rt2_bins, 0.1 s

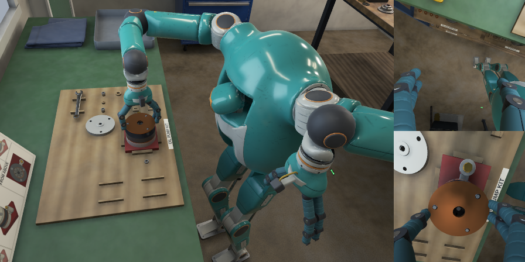R 394 -141 101, -1 0 -100, -100 -2 1, 96, tips 0 -58 146, 12 55 147, -12 55 147. L 233 399 265, 1 0 -100, 0 -100 0, 126, tips 0 75 145, 12 -74 147, -12 -74 147. Base. Camera 602 619 822, -36 -62 -69, -90 43 7

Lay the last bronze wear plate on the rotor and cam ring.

0 128 128 124 128 128 127 91 128 128 128 128 128 128 128 128 128 128 128 128 128 128 128 0 128 128 128 128 128 128 128 128 128 128 128 128
